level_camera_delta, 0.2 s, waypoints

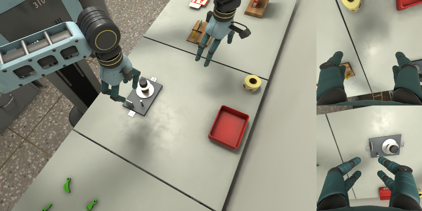R -140 483 303, -1 100 -1, 58 1 82, 37, tips 19 -26 131, 19 28 131, -19 28 131, -19 -28 131. L 156 516 473, 0 100 0, -69 0 -72, 112, tips 19 66 131, 19 -66 131, -19 -66 131, -19 66 131. Base. Camera 658, -7 89 45, 100 8 0

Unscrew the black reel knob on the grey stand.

R528521562500495499489t500502499i500499500m500499500r500502500 L500500500500500500500 B500500500
